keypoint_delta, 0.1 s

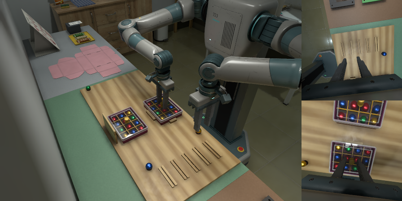R 39 724 836, -1 100 0, -53 0 85, 42. L 181 609 570, 0 100 0, -85 0 -53, 41. Base. Camera 791, -2 64 77, 100 3 0

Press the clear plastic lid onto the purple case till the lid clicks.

R499479500500500499500500499 L500500500500500500500500500 B500500500
